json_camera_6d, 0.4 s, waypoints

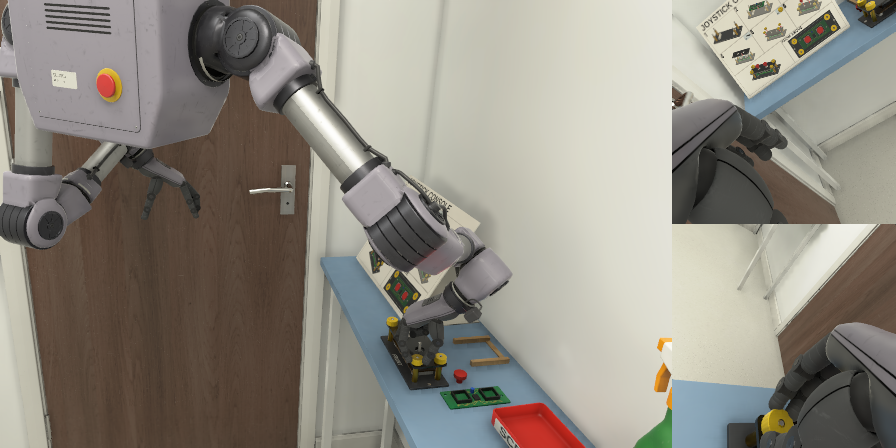R 163 263 1131, -6 94 34, -95 -16 28, 17, tips 15 31 124, 22 63 125, 5 63 125, -12 42 56, -28 39 51. L -400 -25 1379, -6 94 34, -94 7 -34, 96, tips 15 12 123, 26 -105 124, 5 -106 125, -16 -106 122, -40 -102 103. Base. Camera 1484, 6 -94 -34
{"right": {"position": [0.163, 0.263, 1.131], "rotation": [-0.320, 0.303, -0.897, -0.946, -0.161, 0.283], "gripper": 0.017, "thumb": [0.015, 0.031, 0.124], "index": [0.022, 0.063, 0.125], "middle": [0.005, 0.063, 0.125], "ring": [-0.012, 0.042, 0.056], "little": [-0.028, 0.039, 0.051]}, "left": {"position": [-0.400, -0.025, 1.379], "rotation": [0.343, 0.334, -0.878, -0.938, 0.065, -0.342], "gripper": 0.096, "thumb": [0.015, 0.012, 0.123], "index": [0.026, -0.105, 0.124], "middle": [0.005, -0.106, 0.125], "ring": [-0.016, -0.106, 0.122], "little": [-0.040, -0.102, 0.103]}, "base": [0.000, 0.000, 0.000]}

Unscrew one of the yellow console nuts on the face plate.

{"right": {"position": [0.163, 0.262, 1.131], "rotation": [-0.446, 0.279, -0.851, -0.893, -0.201, 0.402], "gripper": 0.019, "thumb": [0.015, 0.030, 0.124], "index": [0.022, 0.064, 0.125], "middle": [0.005, 0.065, 0.125], "ring": [-0.011, 0.042, 0.057], "little": [-0.027, 0.039, 0.052]}, "left": {"position": [-0.400, -0.026, 1.379], "rotation": [0.343, 0.334, -0.878, -0.938, 0.066, -0.342], "gripper": 0.096, "thumb": [0.015, 0.012, 0.123], "index": [0.026, -0.105, 0.124], "middle": [0.005, -0.106, 0.125], "ring": [-0.016, -0.106, 0.122], "little": [-0.040, -0.102, 0.103]}, "base": [0.000, 0.000, 0.000]}
